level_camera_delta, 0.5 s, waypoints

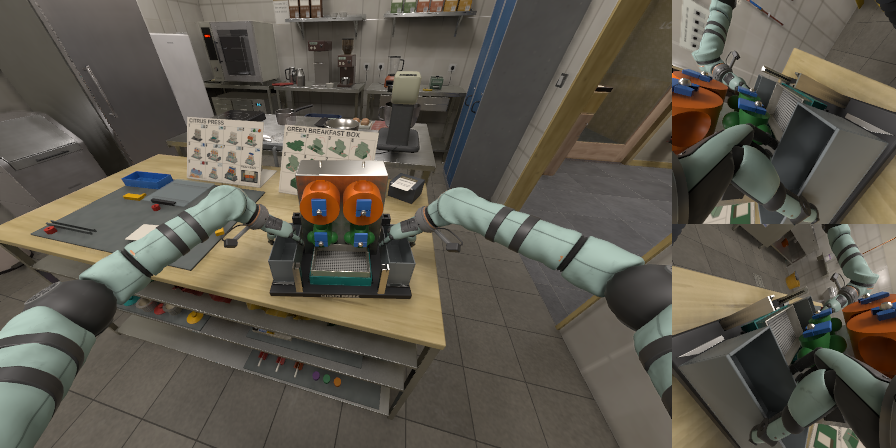R 169 448 460, 4 93 37, -100 2 4, 50, tips 14 -3 105, 13 82 106, 6 38 52. L -143 448 468, 1 94 35, -100 0 3, 52, tips 13 5 104, 12 -82 105, 5 -38 53. Base. Camera 550, 0 63 78, 100 0 0

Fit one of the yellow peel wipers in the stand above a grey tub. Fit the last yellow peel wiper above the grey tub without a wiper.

R500485500500500500499t499500501i500498500m500500501 L500485499500500500503t500502500i500497500m500501509 B500500500
